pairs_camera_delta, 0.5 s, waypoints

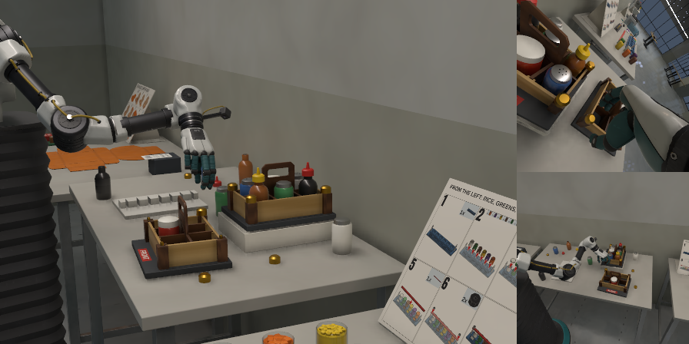R -144 25 1810, -5 98 17, 38 18 -91, 56, tips 15 10 124, 23 81 125, 7 81 125, -10 41 66, -22 39 60. Base. Camera 1431, -2 -97 -23

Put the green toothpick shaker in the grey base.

position x=+29 y=-30 z=+134 rotation rx=-5.0 ry=-21.7 rz=+3.5 grip=-5 thumb thumb_x=+0 thumb_y=+4 thumb_z=+1 index index_x=+0 index_y=-1 index_z=+1 middle middle_x=+0 middle_y=-2 middle_z=+0 ring ring_x=+0 ring_y=+0 ring_z=+0 little little_x=+0 little_y=+0 little_z=+0 | base forward=+0 left=+0 turn_left=+0.0
